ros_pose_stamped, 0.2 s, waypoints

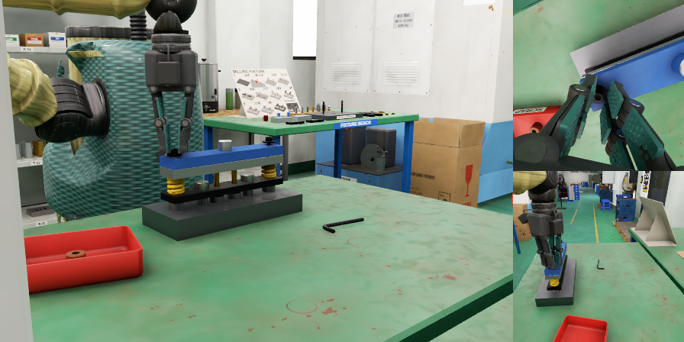R 590 -177 1004, 0 0 -100, 57 82 0, 17. Base. Camera 1379 -571 1125, -80 57 -19, 58 81 0
pose: {position: {x: 0.5899, y: -0.1768, z: 1.0040}, orientation: {x: 0.297, y: 0.955, z: -0.001, w: 0.002}}
gripper: {position: 0.0170}
base: {forward: 0.0000, left: 0.0000, turn_left: 0.000}

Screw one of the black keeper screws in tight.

pose: {position: {x: 0.5894, y: -0.1771, z: 1.0032}, orientation: {x: 0.075, y: 0.997, z: 0.000, w: 0.002}}
base: {forward: 0.0000, left: 0.0002, turn_left: 0.000}
